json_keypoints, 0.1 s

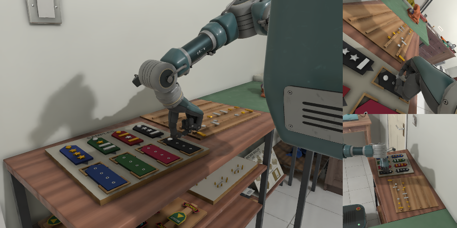R 448 -95 883, 0 0 -100, 3 -100 0, 2, tips 18 33 107, 19 56 109, 7 44 66, -10 42 59, -21 40 54. Base. Camera -37 399 1175, 70 -65 -30, -68 -73 -1
{"arm": {"points": [448.4, -94.1, 1003.0, 447.8, -83.7, 883.0, 448.5, -105.5, 883.0], "thumb": [17.6, 33.2, 106.9], "index": [18.8, 56.2, 108.5], "middle": [6.6, 43.8, 66.4], "ring": [-9.7, 42.2, 58.8], "little": [-21.2, 40.3, 53.5]}, "base": [0.0, 0.0, 0.000]}

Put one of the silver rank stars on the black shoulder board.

{"arm": {"points": [447.8, -79.7, 999.5, 447.0, -69.6, 879.6, 447.6, -89.6, 879.5], "thumb": [17.5, 34.4, 105.8], "index": [19.4, 52.4, 106.5], "middle": [6.6, 43.8, 66.6], "ring": [-9.8, 42.4, 58.0], "little": [-20.9, 40.3, 53.7]}}
